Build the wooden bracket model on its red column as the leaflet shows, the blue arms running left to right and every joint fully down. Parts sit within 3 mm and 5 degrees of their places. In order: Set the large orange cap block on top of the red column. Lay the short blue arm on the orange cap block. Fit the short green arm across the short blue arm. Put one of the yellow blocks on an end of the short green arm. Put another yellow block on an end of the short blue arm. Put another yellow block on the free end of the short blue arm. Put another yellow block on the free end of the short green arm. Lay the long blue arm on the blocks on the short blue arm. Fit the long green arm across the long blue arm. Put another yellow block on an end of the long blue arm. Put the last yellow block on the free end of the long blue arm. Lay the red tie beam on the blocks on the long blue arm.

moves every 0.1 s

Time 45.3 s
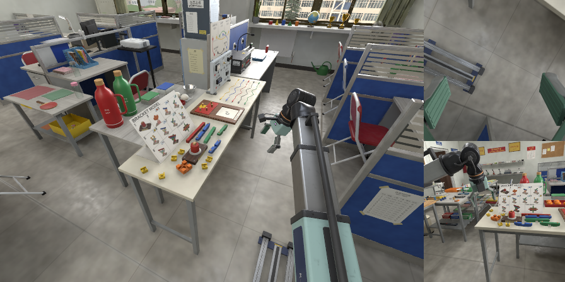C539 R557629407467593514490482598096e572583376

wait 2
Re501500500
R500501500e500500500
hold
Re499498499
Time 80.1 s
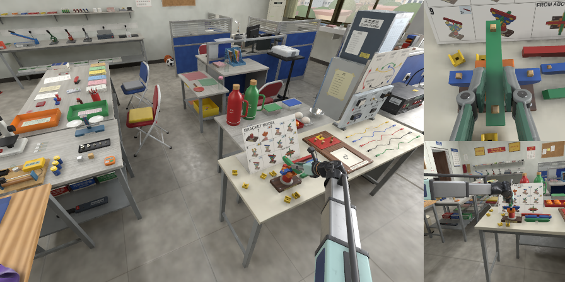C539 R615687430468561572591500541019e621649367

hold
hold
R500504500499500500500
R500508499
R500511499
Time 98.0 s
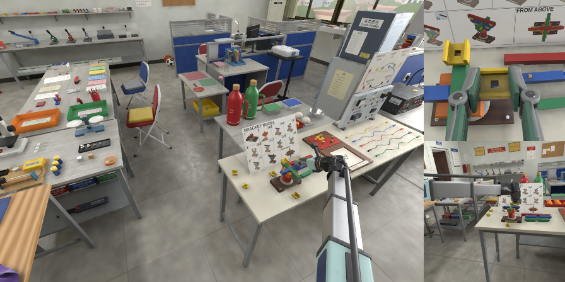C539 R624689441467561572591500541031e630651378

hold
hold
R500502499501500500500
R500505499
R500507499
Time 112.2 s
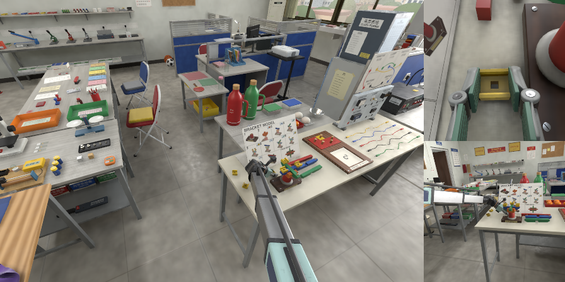C539 R596725451570561537547500412031e556683406

hold
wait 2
R497493498
R493484496
R487470493
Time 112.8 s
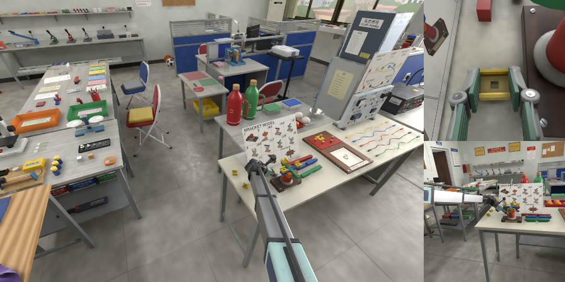C538 R596721448570561536545500411031e555680404

R483459491
R483448492
R485441492
R490435495
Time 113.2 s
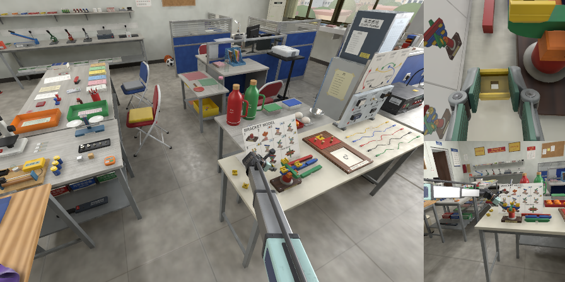C539 R590706448569562537547500412031e551668403

R496434494
R506438489500501500500
R518445482
R531460472500502500500
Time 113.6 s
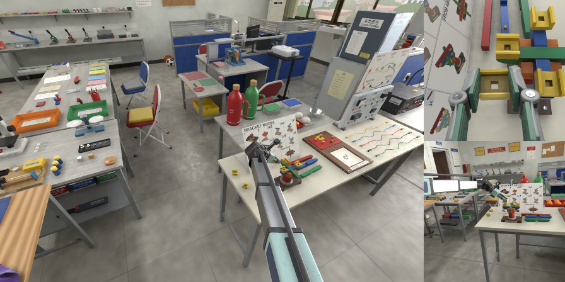C539 R592687444570562537546500411031e551650399

R542475465500503500500
R548491460500503500500
R551501460500503499500
R548508462500503499500
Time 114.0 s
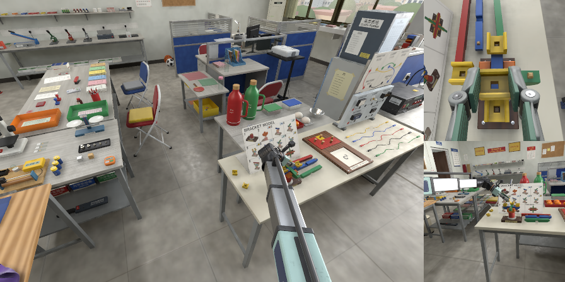C539 R607683432571562534544500410031e563645389

R542513467500503499500
R530515476
R518516485
R508512493
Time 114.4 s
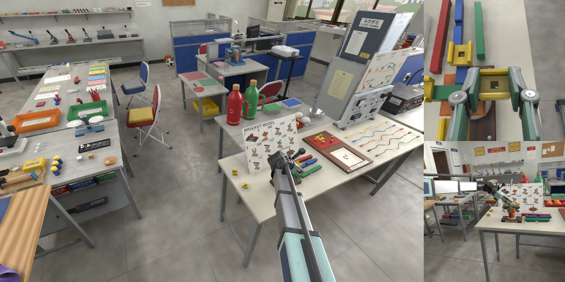C538 R617687421573561531540500408031e571648379

hold
hold
hold
hold
R500503500
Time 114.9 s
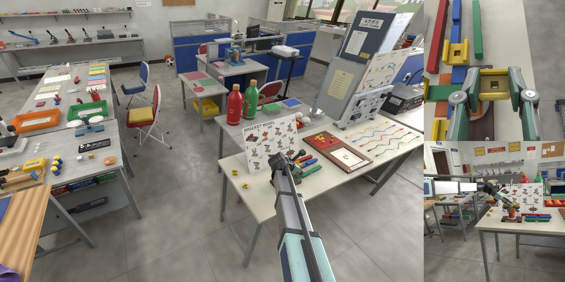C539 R617689424572561533542500409031e572650381

R500506500
R500508500
R500508500
R500508500
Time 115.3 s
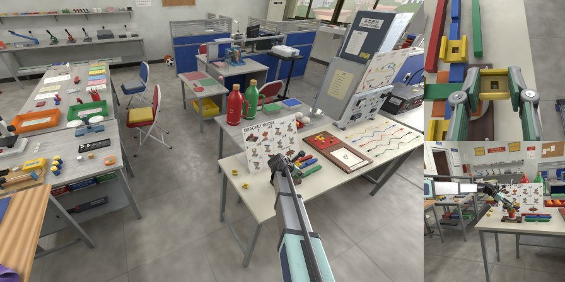C539 R617692424572561533542500409031e572652381

R500507500
R500506500
R500504500
hold
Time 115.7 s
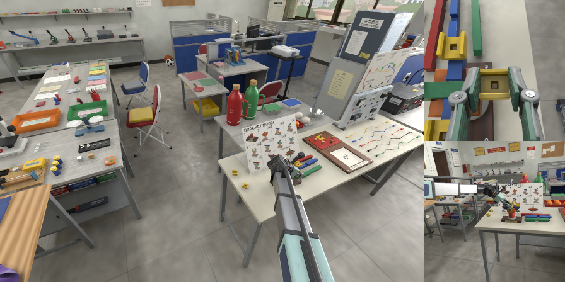C539 R617693424572561533542500409031e572654381

hold
R500501500500500500513
hold
hold
hold
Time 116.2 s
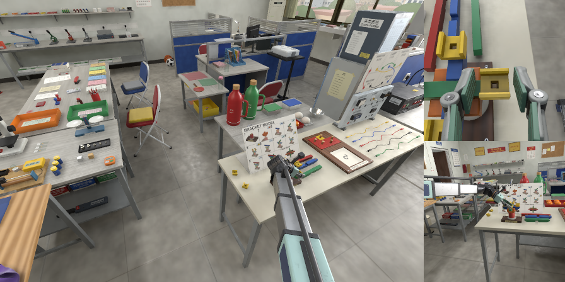C539 R617694424572561533542500409043e572654381

hold
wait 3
R501489501
R503477503
R511467512499499502500
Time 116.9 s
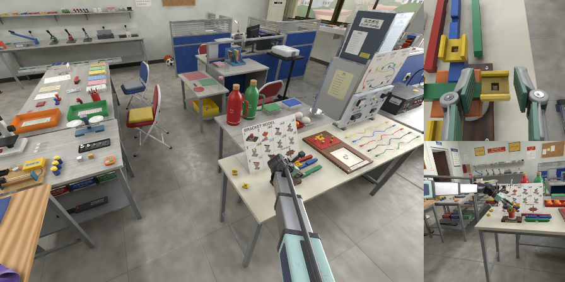C539 R617692424572561533542500409044e572652381

R521465524499499504488
R531476536498499506500
R538491544497499507500
R541505548496499507500
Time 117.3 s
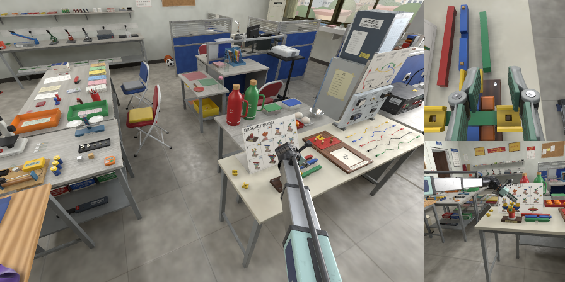C539 R625682434568566532542500409032e581643391

R543514549496499507500
R543519549497499507500
R543521549497499507500
R542524548497499507500
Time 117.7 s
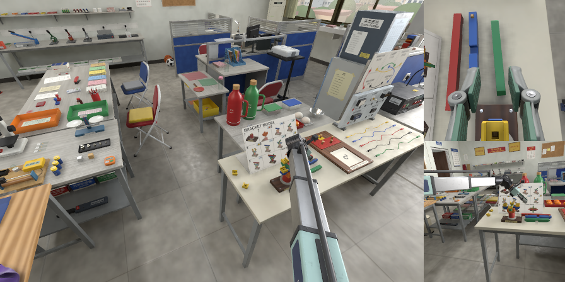C539 R639687449563572530543500410032e597644408

R541526548497499507500
R540530546497499507500
R538535543497499507500
R533541537497499506500
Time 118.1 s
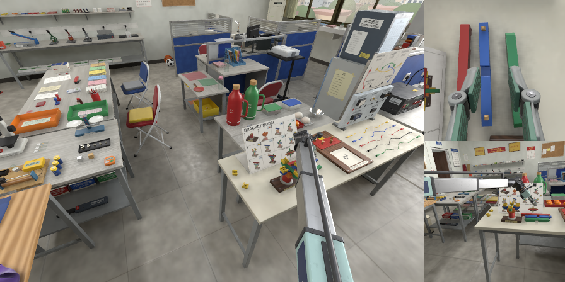C539 R652697464556578528544500410032e612650425

R526544530498499505500
R517542520
R509537511
R504524505
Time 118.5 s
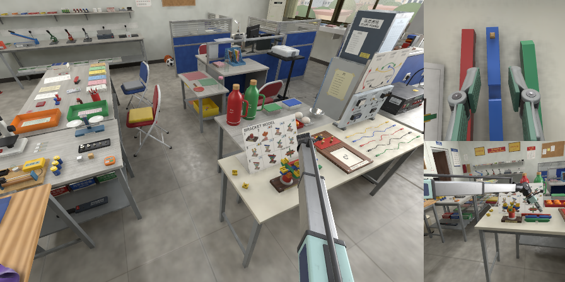C538 R660709468553581525543500410032e621659430

hold
hold
hold
hold
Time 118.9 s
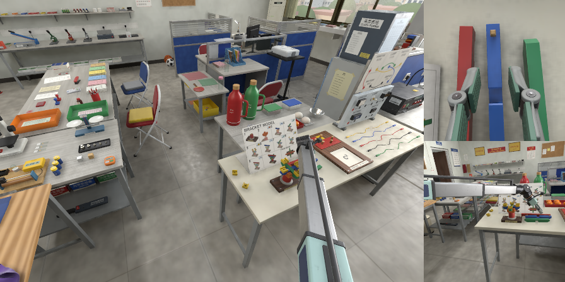C539 R659713472553581527545500411032e621663434

R491500496499500500496
R484501492
R483507492
R489514495
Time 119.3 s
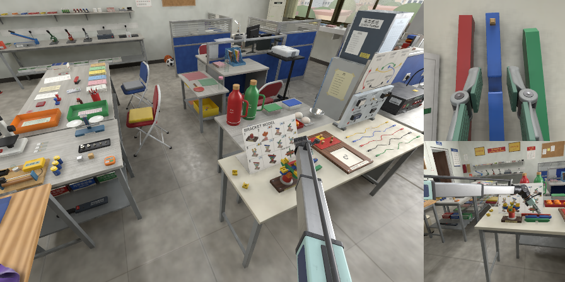C539 R655714470553581526545500411028e618664432

R496522498
R499525500
R500524500
R500520500
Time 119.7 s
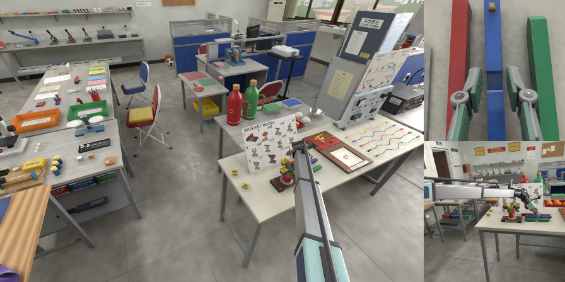C539 R655722470553581526545499411028e617670432

R500513500
hold
hold
R500501500500499501472
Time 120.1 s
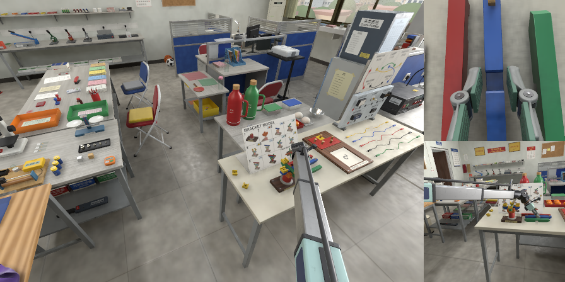C539 R655724470553581526545499411028e617673432

hold
hold
R500500500500500500500
hold
hold
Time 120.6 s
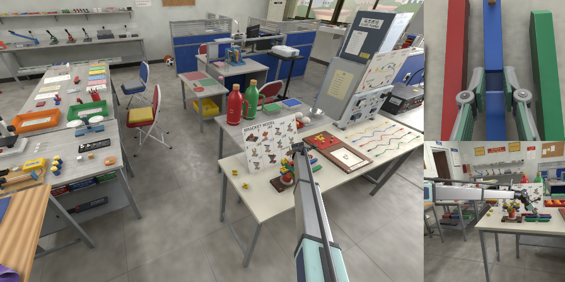C539 R655724470552581526545500411019e617673432

hold
R500492500
R500482500
R500466500
R500453499
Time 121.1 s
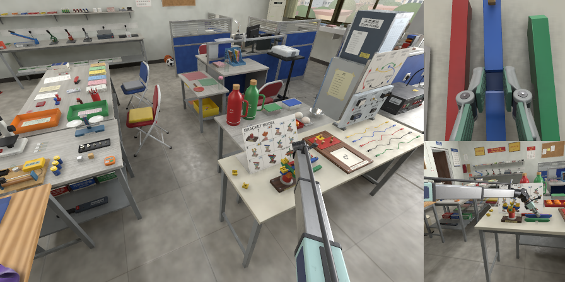C538 R656719466553581525543500410019e617667429

R499443499
R497438497
R491435493
R485437488
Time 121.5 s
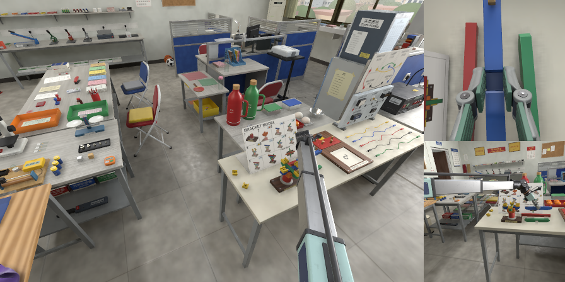C538 R655700465553581525543500410019e616651428

R475443480500501500500
R467452473
R459463467500502500500
R453474462
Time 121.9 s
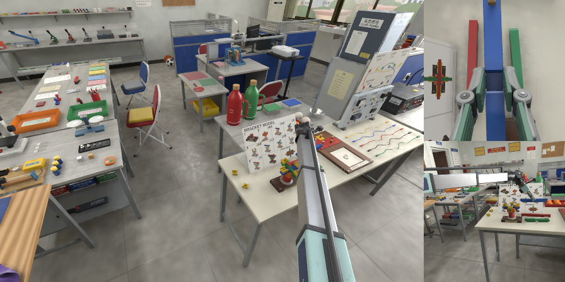C539 R645685462552581526545500410019e607637423

R449483460500502500500
R448490458
R447495458500502500500
R448498458
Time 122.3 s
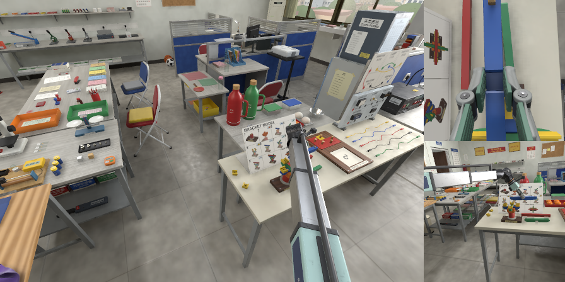C539 R628680449553581525543500410019e592633410

R451501461
R458504465500501500500
R469509474
R481513484
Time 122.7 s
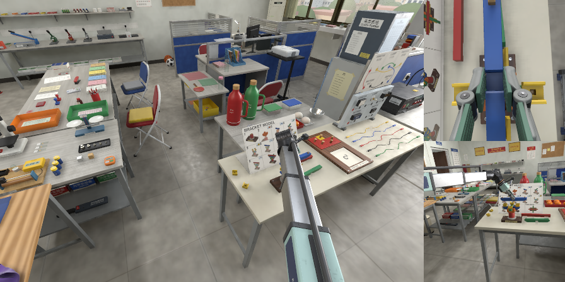C539 R614681437553581525542500409019e579634399

R490511493
hold
hold
R500500499
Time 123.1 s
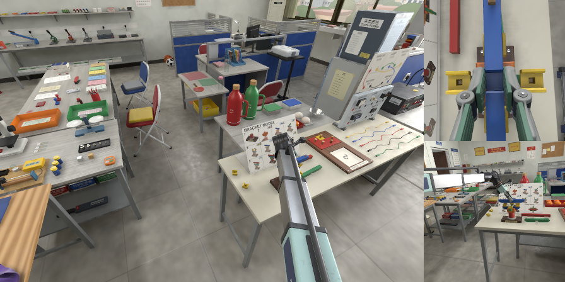C539 R612684436553581524542500409019e577636397

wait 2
R500504500
R500508500500501500500
R500510500
R500510500
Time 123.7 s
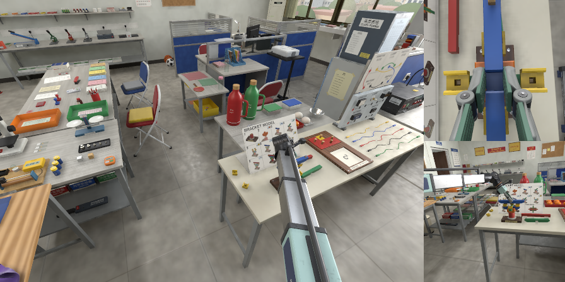C539 R612686436553581524541500409019e577638397

R500509500
R500509500
R500507500
R500505500
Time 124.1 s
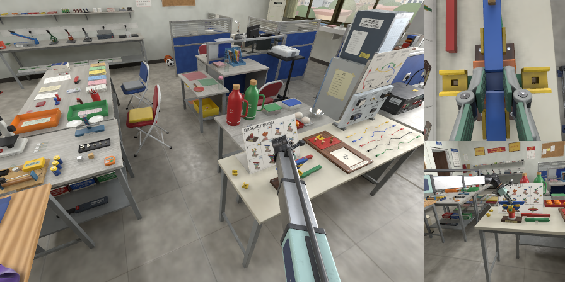C539 R612689436553581524541500409019e577640397

hold
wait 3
R500501500500500500513
hold
hold
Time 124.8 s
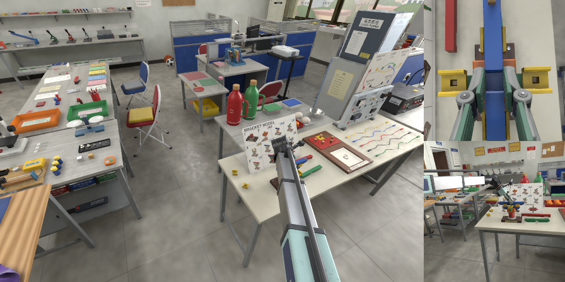C539 R612689436553581524541500409021e577641397

hold
hold
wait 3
R501488500
R503475501500500501506
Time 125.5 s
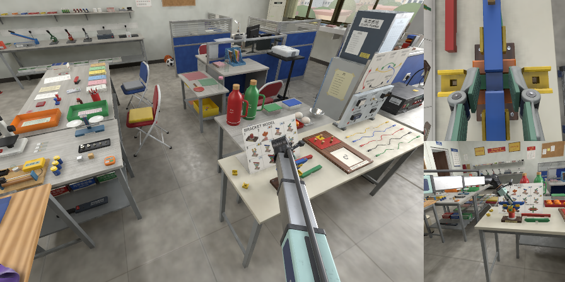C539 R612689436553581524541500409032e577641397

R516464507499499502500
R530462513498499504500
R546473521497498506500
R556487525497498507500
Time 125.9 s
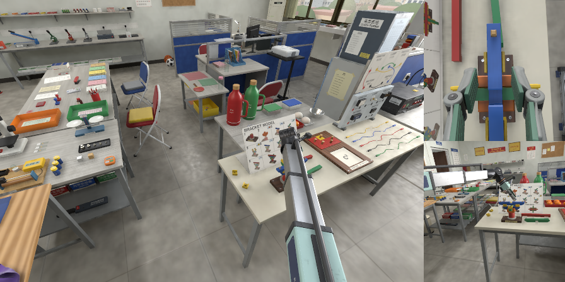C539 R619678439550583523542500409038e585630401

R561500527496497508500
R563509528496497508500
R563515527496498507500
R562520527497498507500
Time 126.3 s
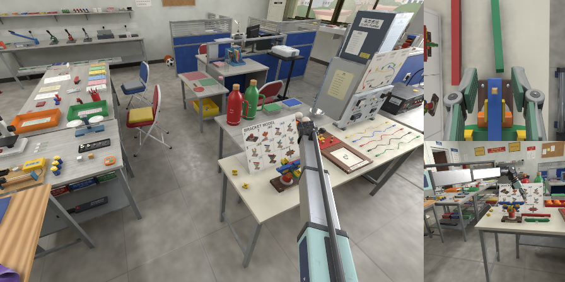C539 R639679448542588521544500410038e607629412

R560526526497498507500
R558531525497498507500
R553539523497498507500
R546547520497498506500
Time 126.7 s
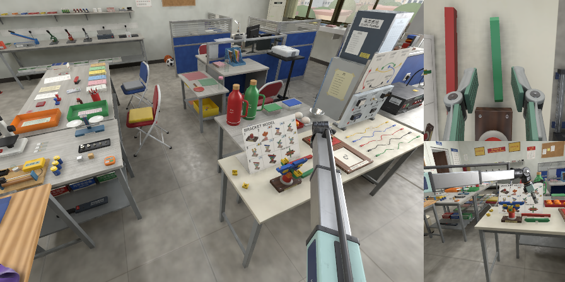C539 R655687455536592518546500411038e628635422

R535555515498498504500
R523557510498499503500
R512552505
R505541502
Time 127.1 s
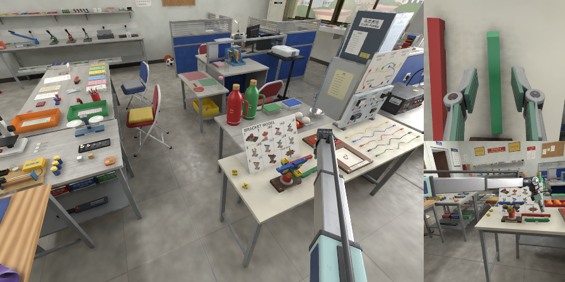C538 R667704455531594515546500411038e639648424

R501526500
R500513500
hold
hold
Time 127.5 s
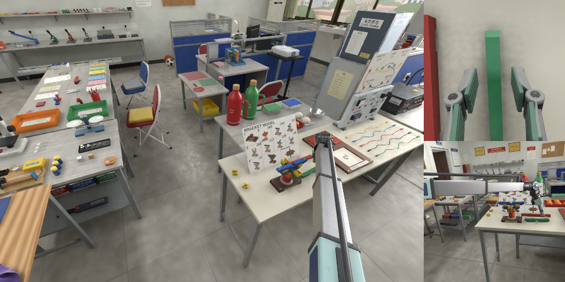C539 R667712460530594516547500412038e639655428

hold
hold
R497507499
R495515498
R494522497
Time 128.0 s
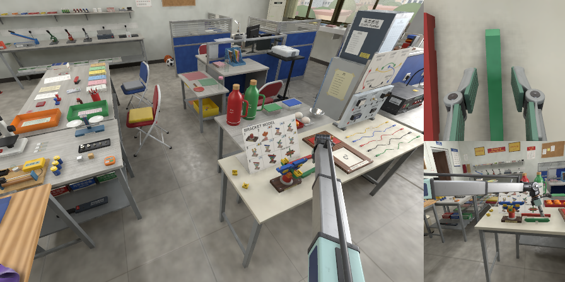C539 R666714460530594516548500412038e639657428

R494525497501500500500
R494523498
R495520498
R497514499
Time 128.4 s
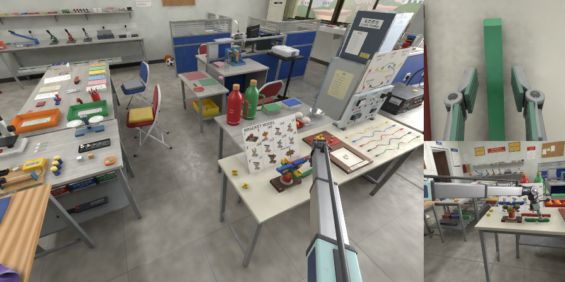C539 R664722459530594517548500412038e637664427

R498507499
hold
R500500500500500500462
R500500500
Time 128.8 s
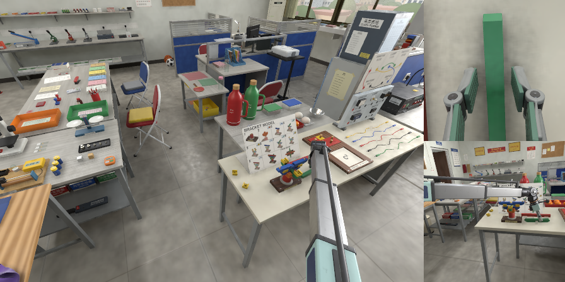C539 R664723459530594517548501412038e636665427

hold
hold
hold
hold
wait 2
